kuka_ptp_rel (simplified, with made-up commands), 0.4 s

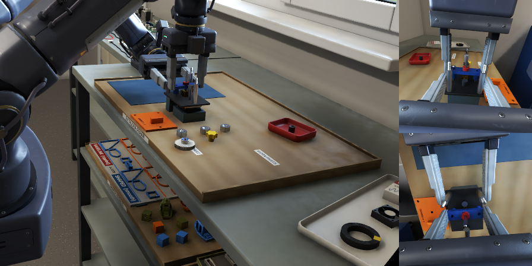R joints -21 58 27 66 -39 77 -36, 510 80 89, 0 0 -100, 100 0 0, 61. L joints 21 51 3 86 56 80 41, 510 116 80, 0 -99 -13, -100 1 0, 65. Torso joints 409. Camera 37 -844 405, 45 80 -39, 88 -46 8

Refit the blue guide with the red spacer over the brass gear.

R: PTP_REL {A1 0.19, A2 0.53, A3 -0.30, A4 0.56, A5 -0.24, A6 -1.07, A7 0.21}
R: GRIP(51.4)
L: GRIP(55.4)
